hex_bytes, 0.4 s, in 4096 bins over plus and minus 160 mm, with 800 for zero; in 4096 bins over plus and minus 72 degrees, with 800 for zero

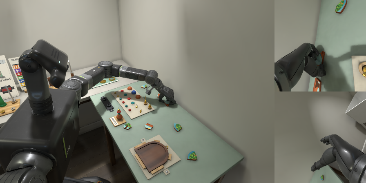R 114 419 122, 51 -9 85, 86 0 -52, 96, tips 15 -12 123, 21 106 124, 4 106 125, -13 107 122, -28 104 102. L 186 680 853, 11 97 21, -90 0 44, 21, tips 16 -21 106, 17 -70 107, 6 -44 73, -9 -40 66, -21 -39 59. Base. Camera 678, -1 56 83, 100 2 0

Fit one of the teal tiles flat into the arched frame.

8008008008008008000008008008008008008008008008008008008008008008007F78047D5800800800F478007DB8077FF8218088007FF7E08008067DD80E8067D6800800800
